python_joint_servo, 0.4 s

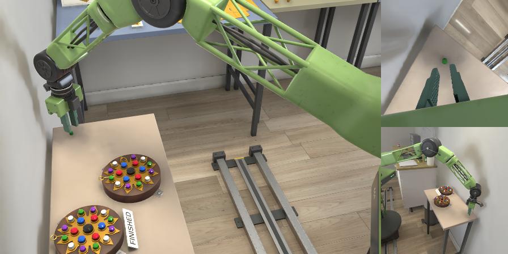R joints 8 64 67 0 50 -2, 1067 -133 29, -1 0 -100, -9 -100 0, 24. Torso joints 696. Camera 370 680 839, 27 -73 -63, -94 -34 0
arm.servo_j([0.132, 1.116, 1.168, 0.003, 0.868, -0.039])
arm.gripper.move(0.024)
torso.move(0.696)

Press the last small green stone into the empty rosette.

arm.servo_j([0.135, 1.138, 1.133, 0.002, 0.870, -0.028])
